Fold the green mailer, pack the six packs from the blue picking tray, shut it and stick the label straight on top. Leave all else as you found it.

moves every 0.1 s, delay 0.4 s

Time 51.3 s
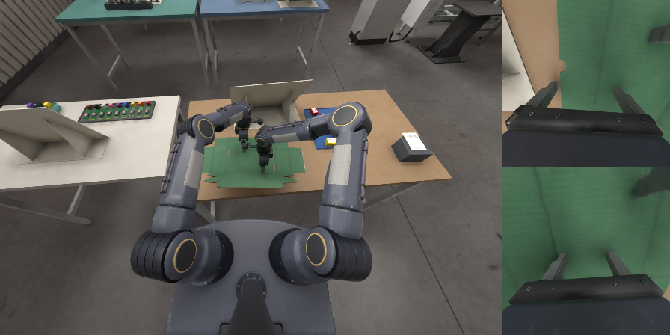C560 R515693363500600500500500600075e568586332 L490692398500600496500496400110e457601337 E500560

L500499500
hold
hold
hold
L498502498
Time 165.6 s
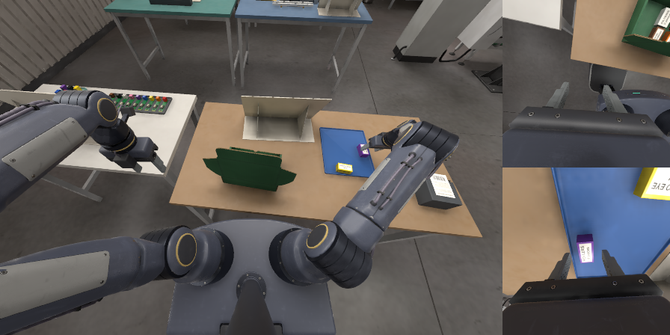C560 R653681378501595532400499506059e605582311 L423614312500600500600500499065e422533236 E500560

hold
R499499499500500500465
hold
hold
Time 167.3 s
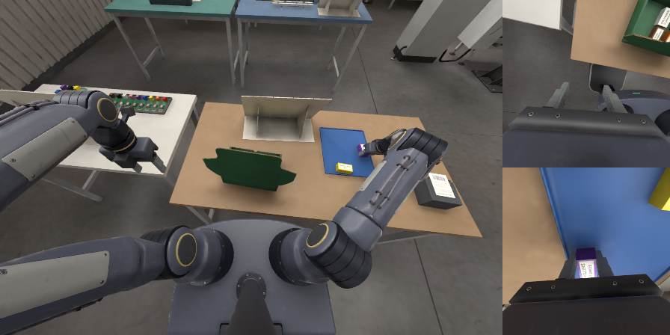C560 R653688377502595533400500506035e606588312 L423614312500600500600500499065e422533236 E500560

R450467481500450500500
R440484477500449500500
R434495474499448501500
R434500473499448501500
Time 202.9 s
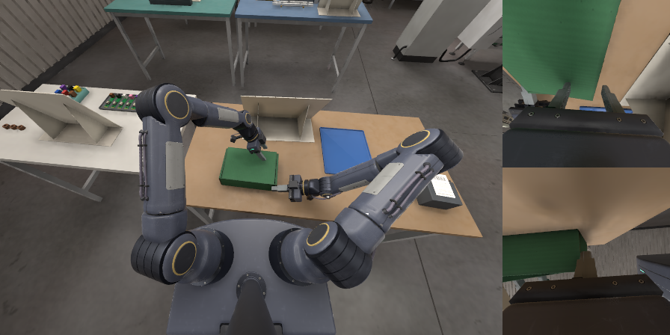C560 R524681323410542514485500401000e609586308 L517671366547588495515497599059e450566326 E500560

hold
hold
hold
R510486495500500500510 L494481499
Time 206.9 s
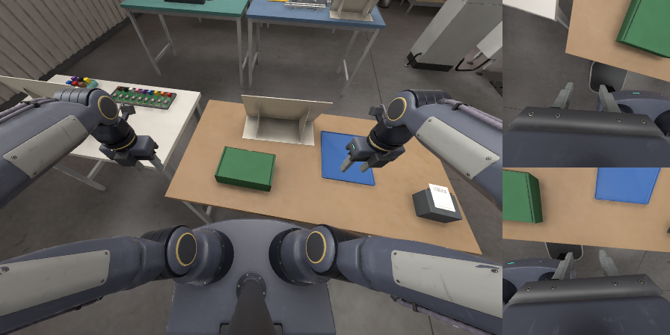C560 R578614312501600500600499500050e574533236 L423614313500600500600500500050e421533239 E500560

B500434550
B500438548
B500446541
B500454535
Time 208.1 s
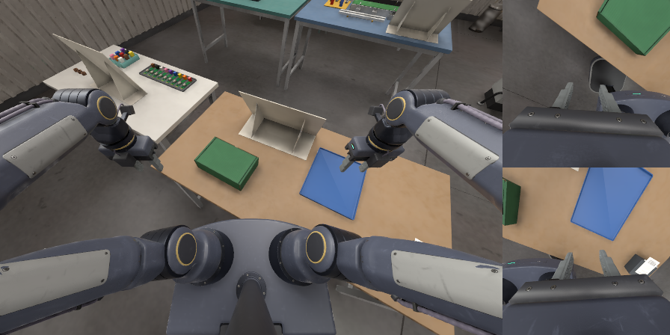C560 R577614312500600500600500500050e575533237 L422613313500600500600500500050e422533238 E500560

R534515487500499501500
R548521482499494504500
R555525479499488508500
R558527477498482512500
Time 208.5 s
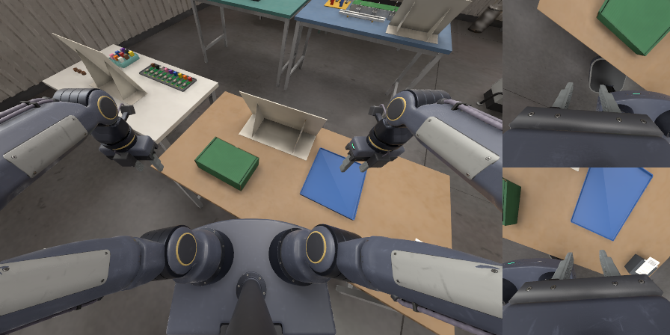C560 R578614312500600500600500500050e576533237 L423614313500600500600500500050e423533238 E500560

R560528475497478515500
R560527475496477516500
R560526475495477515500
R561526474493476515500
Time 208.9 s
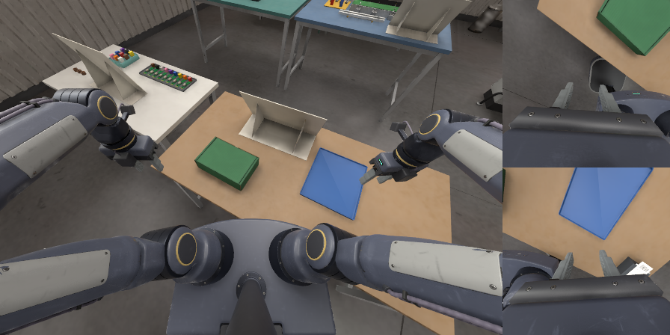C560 R598623304492600498599508511050e575532239 L423614313500600500600500500050e423533238 E500560

R561527473492476514500
R561527473491476513500
R561526473490477512500
R562526472489476512500
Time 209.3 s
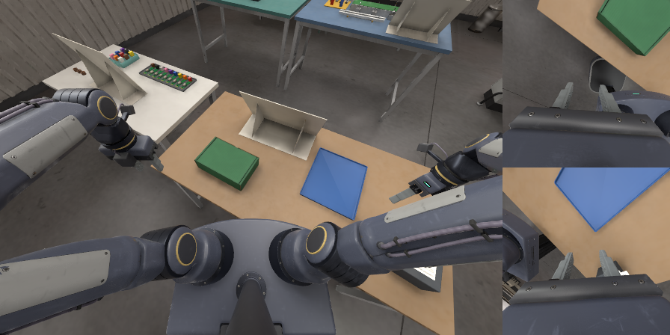C560 R623634294472595486586532540050e583534263 L423614313500600500600500500050e423533238 E500560

R560527472489478511500
R551531471492484507500
R539536471496491503500
R519534473498496501500
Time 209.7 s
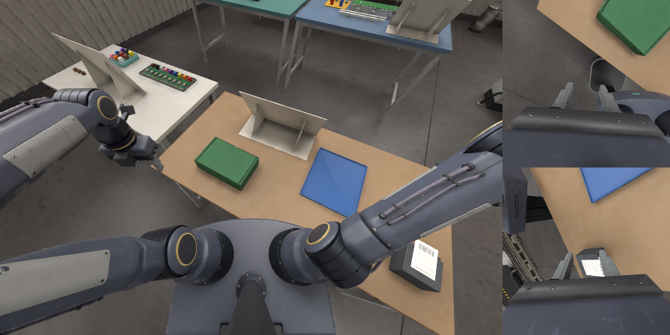C560 R649645282462585463561553559050e603553285 L423614313500600500600500500050e423533237 E500560

R503528479
R497516488
hold
hold
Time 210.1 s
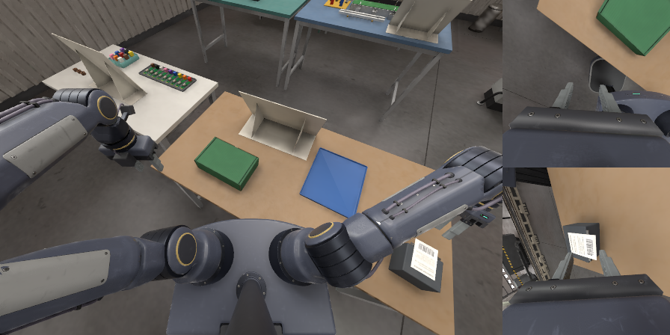C560 R668659270463576447543565563050e619578289 L422613313500600500600500500050e422533237 E500560

hold
R499499500
hold
R498499500
hold
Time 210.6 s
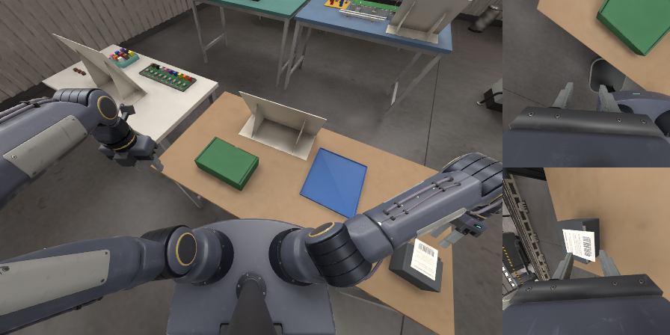C560 R668665266463576447543565563050e622582288 L422614313500600500600500500050e422533238 E500560

hold
hold
R496507493
R493515487
R491518485
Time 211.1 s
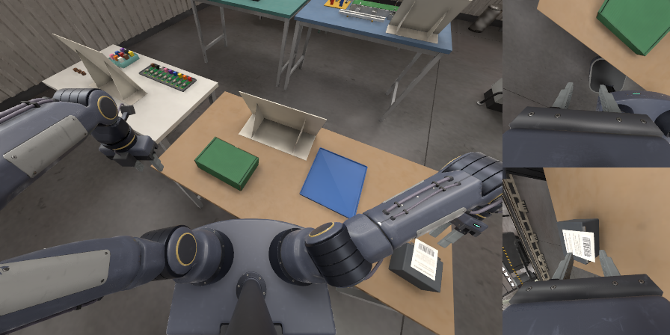C560 R668665266464576447543565563050e621582288 L422614313500600500600500500050e422533238 E500560

R491516487
R492513490
R494509492
R496503494
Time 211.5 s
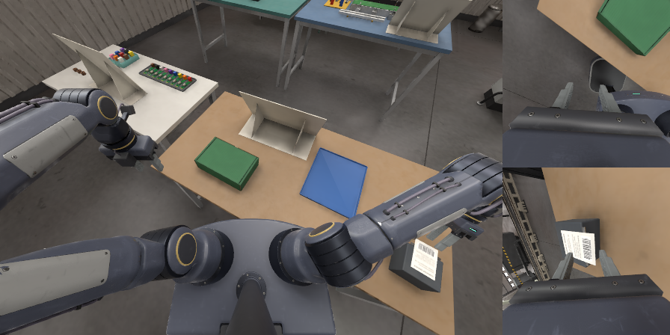C560 R666669263463576447543565563050e622582288 L422614313500600500600500500050e422533238 E500560

R497497495
R498493497
R498492498
R498492498
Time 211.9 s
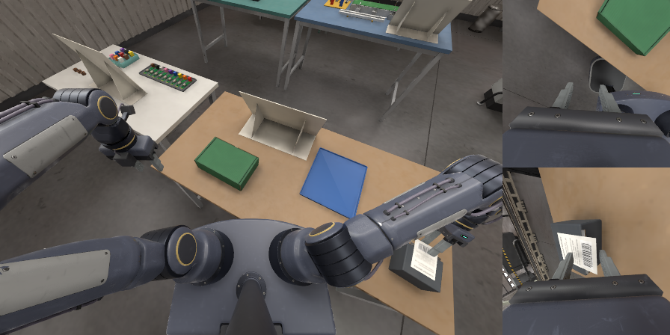C560 R663674260463576447543565563050e622582287 L422614313500600500600500500050e422533238 E500560

R498494498500501500480
R500497500
R501501501500500500500
hold
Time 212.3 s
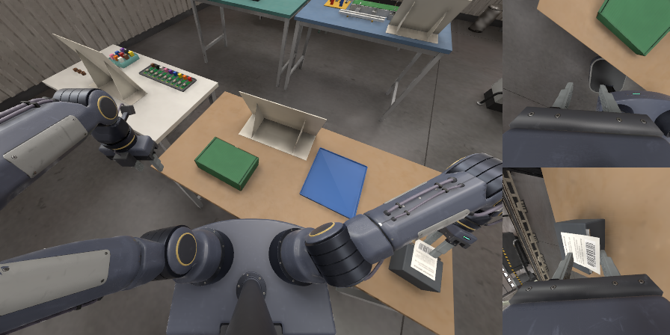C560 R663672259464576447543565563050e622580287 L422614313500600500600500500050e422533238 E500560

R498500498
R498500497500500500470
hold
hold
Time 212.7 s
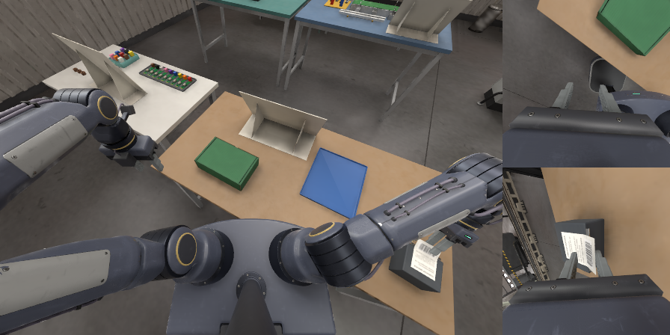C560 R663671259464577447543564563030e621580286 L422614313500600500600500500050e422533237 E500560

R499499500
hold
hold
R499495500
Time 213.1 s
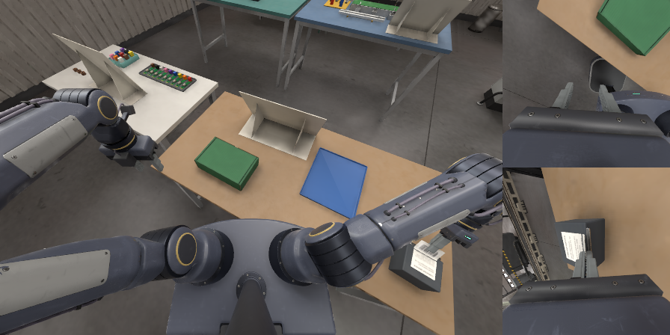C560 R663671259463576447543565563000e622580287 L423614313500600500600500500050e423533238 E500560

R498491498
R496485496
R494481493
R492477489
R491475487
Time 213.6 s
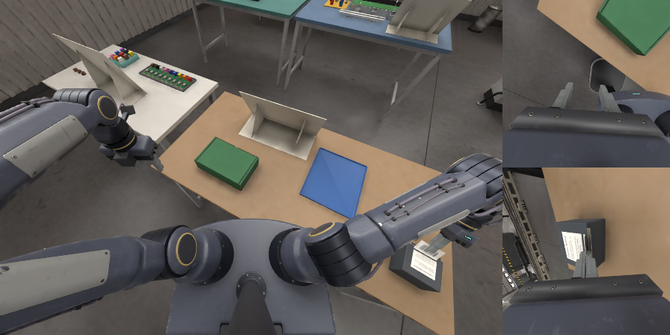C560 R663671259463576447543565563000e621580287 L422614313500600500600500500050e422533238 E500560

R490472486
R490468487
R492461493
R489455500
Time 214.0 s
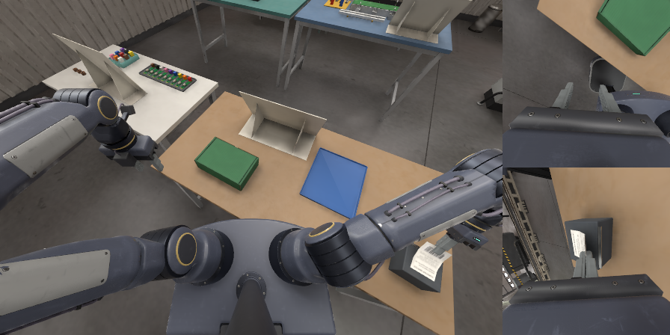C560 R661664256464577447543564563000e619574285 L422614313500600500600500500050e422533238 E500560

R473462513
R454474524
R442488531501500500500
R439495532502500499500
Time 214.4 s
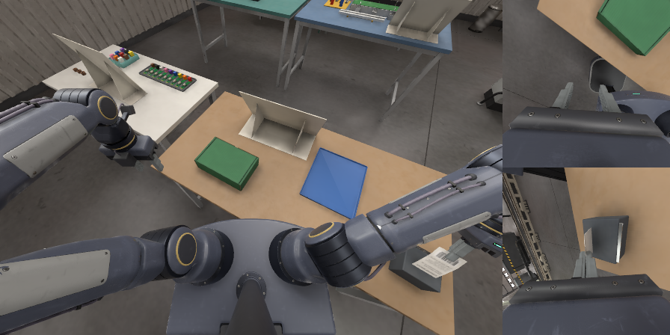C560 R658651252464577447543564563000e614563282 L422614313500600500600500500050e422533238 E500560

R437499534502500499500
R437500534502499499500
R436501535502499499500
R436500534502500499500
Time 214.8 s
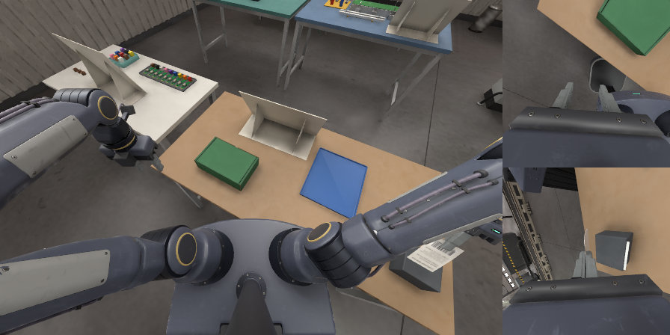C560 R642640260464577447543564564000e601549279 L423614313500600500600500500050e423533238 E500560

R438500533502500499500
R437500534503500499500
R437500535
R437500534503500500500
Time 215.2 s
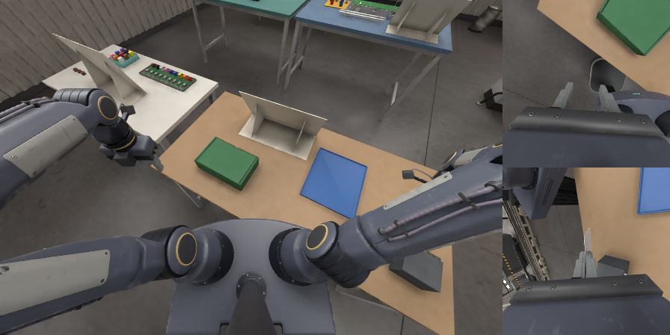C560 R617640275467579449543561566000e589539273 L423614313500600500600500500050e423533238 E500560

R437500534502499500500
R436500534503499499500
R438500534
R437500534503500499500e486502525
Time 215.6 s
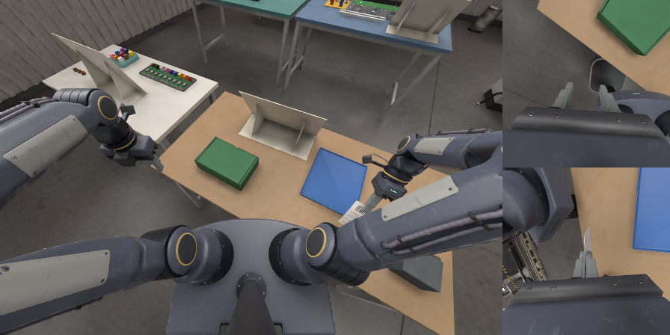C560 R592640288469582451544558568000e584535270 L423614313500600500600500500050e423533238 E500560

R438500534
R436500535503500499500 L501500502500501500497
R437501535503500499500 L505500517502503500500
R438500534503500500500 L511499535504507500500
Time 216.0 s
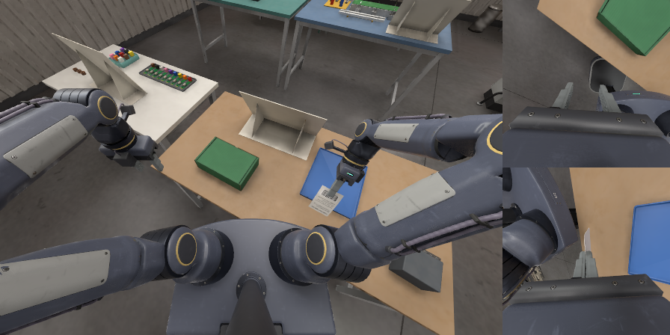C560 R566640302471584453544555571000e581535275 L423614313500600500600500500050e423533238 E500560

R437500535502500500500 L516499549506510499500
R438501535503500499500 L518501555507511499491
R436501534503499499500 L518509556507511499500
R437500534 L517519552507512499495
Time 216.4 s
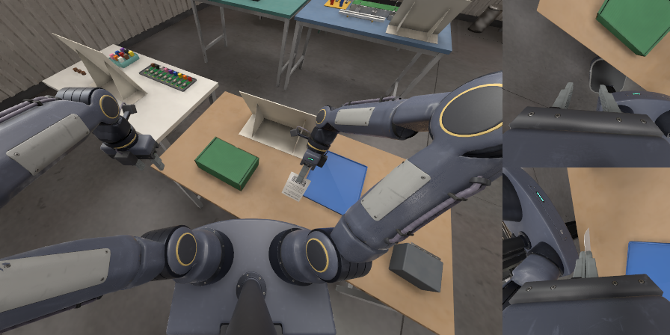C560 R541640316474586456544552573000e573537287 L423614315500600501600500498050e422533240 E500560

R436500534502500500500 L513535538507512498500
R436500534 L509549523508512498496
R437500533e454526526 L504557509508511498500
R438500533 L502558502507512498496
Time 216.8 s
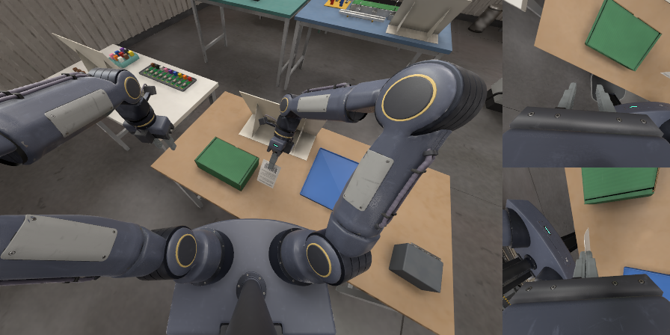C560 R516640330476587458544548575000e561542301 L430615337502600508599500483038e421532258 E500560

R438502533 L501559499507511497500
R443506531 L501557499506511497497
R458516522 L501548499505509498500
R474523513 L502537499504507499500
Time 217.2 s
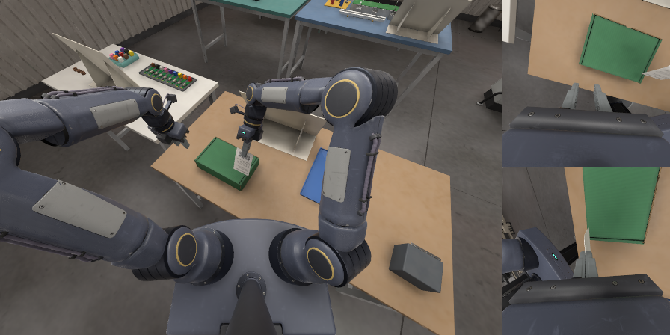C560 R490640344477588459545547576000e544551312 L434633348506598517594500467029e420534272 E500560

R490518506 L502519498503504499500
L501507498
hold
R501499499
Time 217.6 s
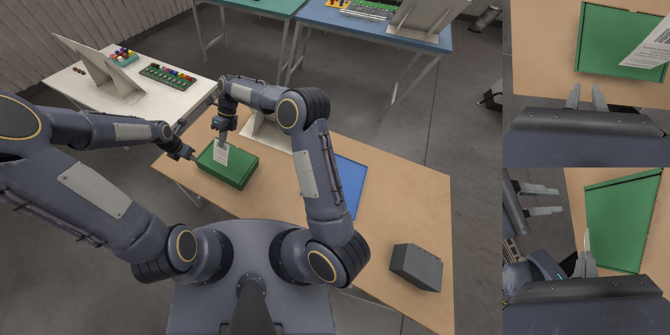C560 R467643356477588459544547576000e527566321 L435657349513596523588499453022e416540285 E500560

hold
L501499499
R502500499
R503500498 L502498498
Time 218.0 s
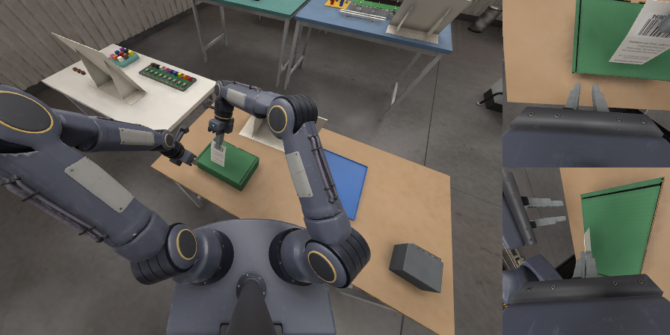C560 R464648358476588459544547576000e524570323 L435662349515596525586500450022e415543288 E500560

L502498499
hold
hold
hold
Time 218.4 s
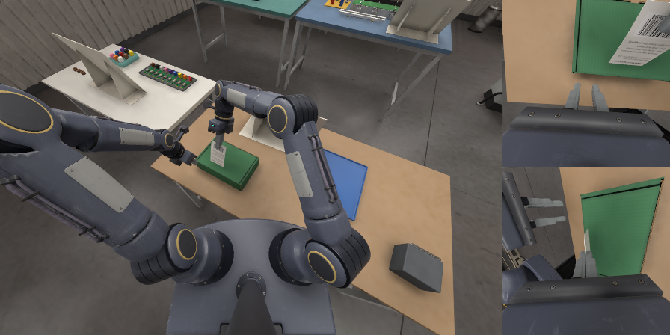C560 R465648358476588459545547576000e524570323 L435662349515596525586500450022e415543288 E500560

R501507499
R501514499
R503516503
R506512508
R508511511
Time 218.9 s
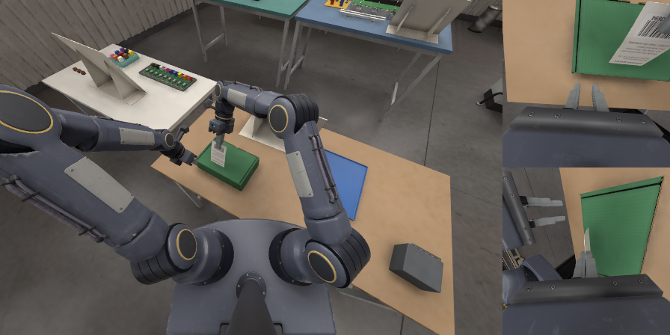C560 R465648358476588459545547576000e524570322 L435661349515596525586500450022e415542288 E500560

R509512513 L504499499
R510516514 L517499500
R510518513 L531499501
R508519510 L541498501
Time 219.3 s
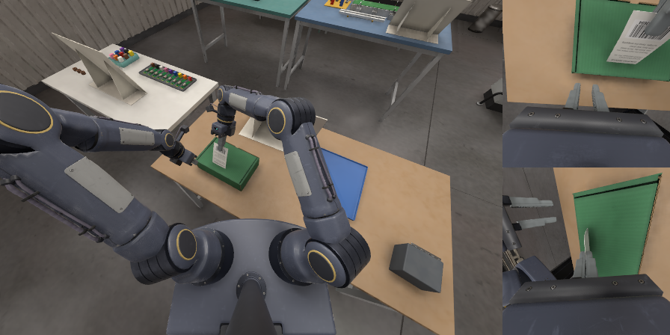C560 R466654360476588459544547576000e524574324 L435662349515596525586500450022e415543288 E500560

R506519508 L542499501
R504518505 L541505504
R503516503 L539512506
R502512501 L529519507
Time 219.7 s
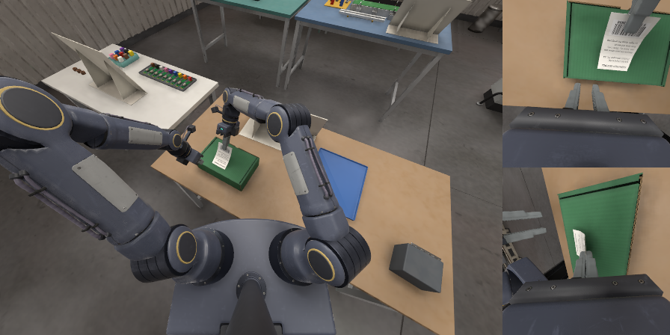C560 R470661366476588459544547576000e524580328 L443661349515596525586500450022e418542290 E500560

R501508499 L518522507
R501504499 L509521506
L505518504
L502512502
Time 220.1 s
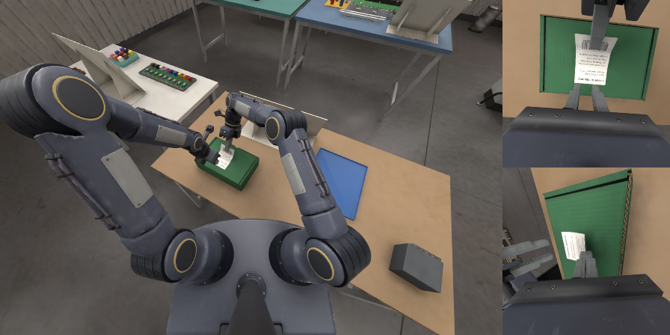C560 R471668368476588459544547576000e524587330 L459665351515596525586500450022e430542298 E500560

L501508500
L500504499
L500504499
hold
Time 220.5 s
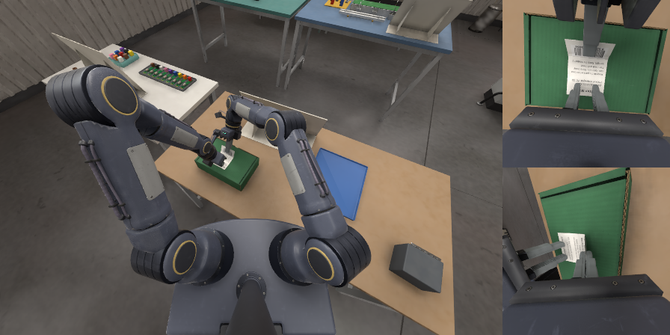C560 R471670368476588459545547576000e524588330 L463673354515596525586500450022e437547307 E500560

hold
R500499498500500500520
hold
hold
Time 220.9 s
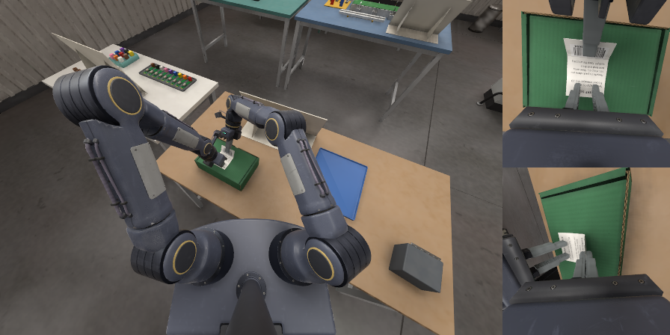C560 R471670368476588460545547576000e524588331 L463674354515596526586500450022e437548308 E500560

hold
R501499500
hold
R501497501
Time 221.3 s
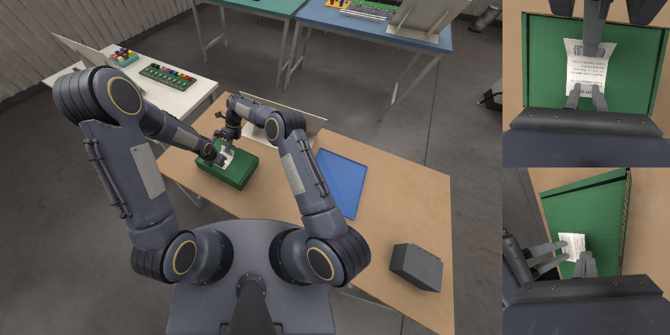C560 R471670368476588460545547576002e524588330 L463674354515596525586500450022e437548308 E500560

R502492502
R504485505
R506479509
R515471509501500500508
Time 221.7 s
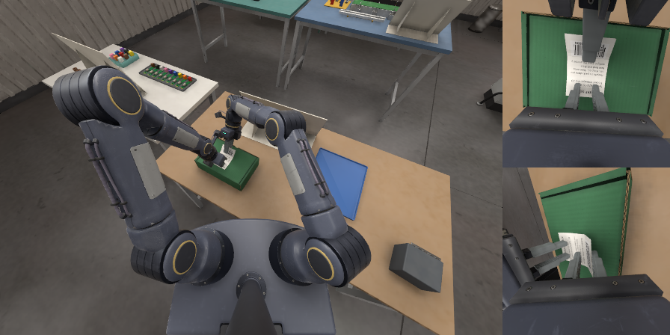C560 R471670368476588460545547576020e524588331 L463674354515596525586500450022e437548308 E500560

R526463500
R536464487500500500517 L500504498
R544469477
R548477470499500500510 L500500498
